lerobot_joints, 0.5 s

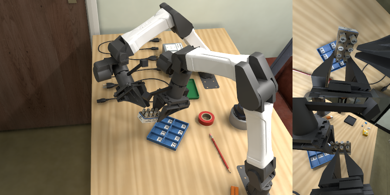R joints 22 39 73 66 30 65, 386 15 150, -32 81 -50, 75 53 39, 15. L joints 55 19 90 66 105 -103, 350 33 105, 26 9 -96, 37 -93 2, 36. Camera 484 747 869, -10 -73 -68, -99 12 1
{"right_j1.pos": 22.3, "right_j2.pos": 39.0, "right_j3.pos": 73.0, "right_j4.pos": 66.4, "right_j5.pos": 29.9, "right_j6.pos": 65.3, "right_grip.pos": 20, "left_j1.pos": 55.3, "left_j2.pos": 19.0, "left_j3.pos": 90.3, "left_j4.pos": 66.2, "left_j5.pos": 105.3, "left_j6.pos": -103.2, "left_grip.pos": 48}

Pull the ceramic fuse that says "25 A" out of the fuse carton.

{"right_j1.pos": 22.6, "right_j2.pos": 39.8, "right_j3.pos": 72.1, "right_j4.pos": 66.4, "right_j5.pos": 29.9, "right_j6.pos": 65.4, "right_grip.pos": 20, "left_j1.pos": 55.3, "left_j2.pos": 19.0, "left_j3.pos": 90.3, "left_j4.pos": 66.2, "left_j5.pos": 105.3, "left_j6.pos": -103.2, "left_grip.pos": 34}
